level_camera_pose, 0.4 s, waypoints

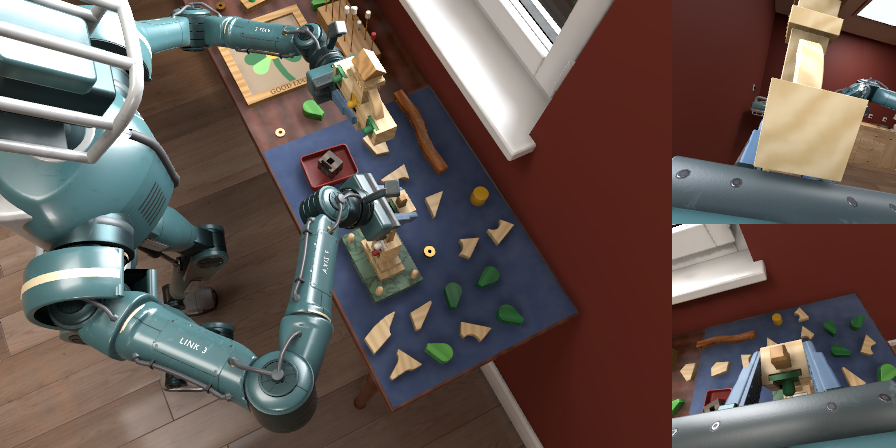R 173 988 476, 71 61 35, 44 1 -90, 45. L 95 905 619, 44 -19 -88, -90 0 -44, 31. Base. Camera 1284, 5 91 40, 100 -5 0
R543747369571561535544501410045 L524726405544481412410500456031 B500500500

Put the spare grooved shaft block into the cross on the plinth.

R543768369571561535544501410035 L524726405544481412410500456022
